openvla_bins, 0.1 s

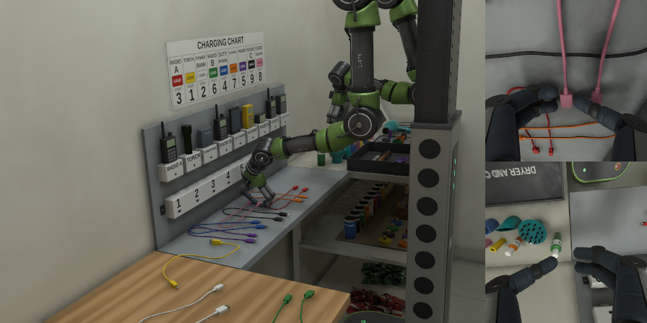R 386 -160 2114, -15 92 37, -48 26 -84, 21, tips 0 -20 130, 12 18 131, -12 18 131. L 61 158 1799, 19 89 42, -80 -10 59, 20, tips 0 18 128, 12 -18 129, -12 -18 130. Base. Camera 646, -6 -96 -27

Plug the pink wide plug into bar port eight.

128 128 128 128 128 128 43 128 128 128 128 128 128 128 128 128 128 128 128 128 128 128 44 128 129 129 128 128 129 128 128 128 128 128 128
